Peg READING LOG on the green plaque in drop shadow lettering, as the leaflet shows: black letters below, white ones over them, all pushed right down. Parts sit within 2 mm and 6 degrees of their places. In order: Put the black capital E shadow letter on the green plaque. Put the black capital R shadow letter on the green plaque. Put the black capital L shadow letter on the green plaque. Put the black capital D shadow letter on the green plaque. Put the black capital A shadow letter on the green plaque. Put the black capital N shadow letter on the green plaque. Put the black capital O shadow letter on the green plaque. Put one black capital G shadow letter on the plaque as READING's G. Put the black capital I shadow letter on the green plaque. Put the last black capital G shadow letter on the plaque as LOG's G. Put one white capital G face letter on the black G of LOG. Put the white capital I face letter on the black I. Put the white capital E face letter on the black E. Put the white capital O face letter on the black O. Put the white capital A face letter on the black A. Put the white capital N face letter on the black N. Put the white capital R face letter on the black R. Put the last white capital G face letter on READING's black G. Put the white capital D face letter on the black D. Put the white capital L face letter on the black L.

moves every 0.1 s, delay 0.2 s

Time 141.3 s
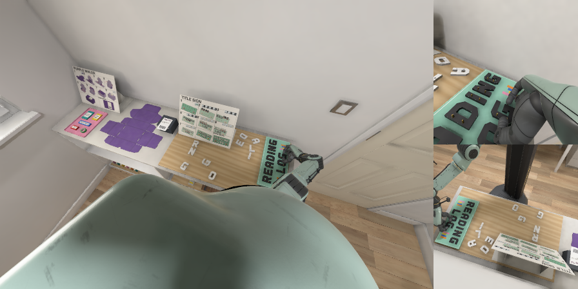C558 R615726364469595510532500595021t523528629i523583631m508554576r487552567e564637282 E541558

R482481499500492500500t498492505i498508503m500498509r500499506
R473486498500486499500t498493507i498508506m500499508r500499506
R465493498499483498500t496496506m500500506r500499506
R462498498499481498500t497499502r500498505
R461500498500481499500r500498504
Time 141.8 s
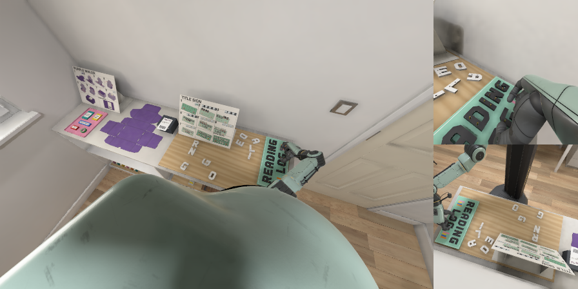C558 R604718363471596504514500599035t520519635i521594637m508552587r487550576e555645279 E541558

R461500498500481499500r500499502
R462500497500481499500t502500500
R462500497500481499500
R462500498500481499500
R461500498500481499500
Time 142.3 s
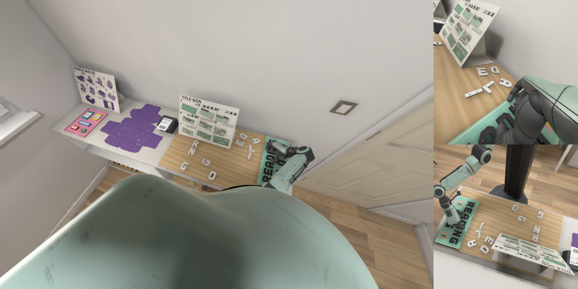C558 R583718361475597494478500598035t520519636i521594637m508552589r487548580e546649278 E541558

R461500497501481499500
R462500497501481499500
R462500497501482499500
R462500497501482500500
R461501497501481500500
